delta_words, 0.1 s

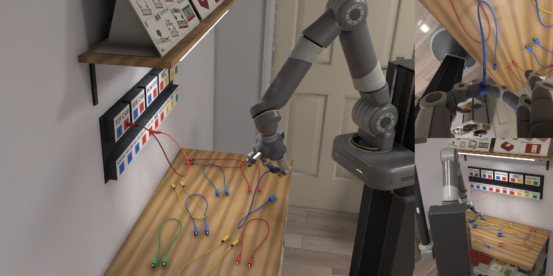R 244 856 1556, 20 92 34, -65 -14 75, 5, tips 0 -18 157, 30 95 176, 0 11 159, -30 98 175. Base. Camera 1852, 0 42 91, 100 -1 0

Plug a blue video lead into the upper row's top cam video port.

R left 13 up 57 near 44 tipnear 5 ccw 6 tipleft 5 close 5t500519488i500499500m500472481r500497501 B500500500
